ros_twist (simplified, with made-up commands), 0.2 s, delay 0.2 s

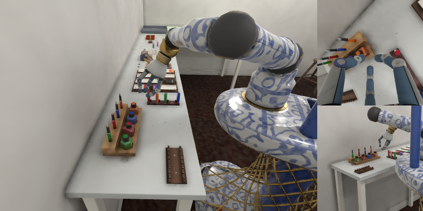R 525 129 100, 37 33 -87, -56 -67 -49, 27, tips 0 -21 147, 18 11 146, -18 11 147. Base. Camera 193 695 471, 35 -75 -56, -90 -43 2

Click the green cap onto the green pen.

twist: {linear: {x: -0.071, y: -0.094, z: 0.002}, angular: {x: -0.46, y: 0.39, z: 0.40}}
gripper: {position: 0.027}
thumb: {thumb_x: 0.000, thumb_y: 0.000, thumb_z: 0.000}
index: {index_x: 0.000, index_y: 0.000, index_z: 0.000}
middle: {middle_x: 0.000, middle_y: 0.000, middle_z: 0.000}
cmd_vel: {linear: {x: 0.000, y: 0.000}, angular: {z: 0.00}}
